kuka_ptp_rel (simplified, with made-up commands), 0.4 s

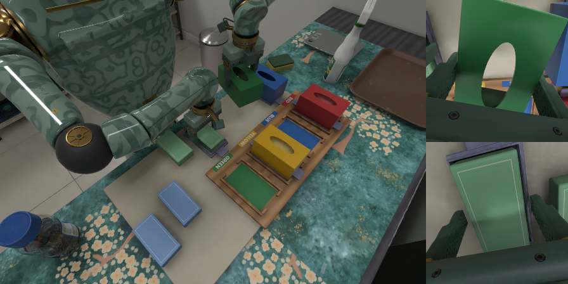R joints 88 4 -97 100 -136 102 65, 383 51 46, 0 0 -100, 1 -100 0, 79. L joints 94 59 -81 134 129 -116 97, 374 224 162, -1 0 -100, 28 96 -1, 82. Torso joints 265. Base. Camera 701 -209 609, -41 38 -83, 71 71 -2

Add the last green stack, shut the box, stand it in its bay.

R: PTP_REL {A1 3.63, A2 5.84, A3 1.93, A4 9.06, A5 1.91, A6 2.87, A7 1.12}
L: PTP_REL {A1 0.08, A2 -0.15, A3 -0.05, A4 -0.01, A5 0.05, A6 -0.05, A7 0.16}
L: GRIP(72.0)
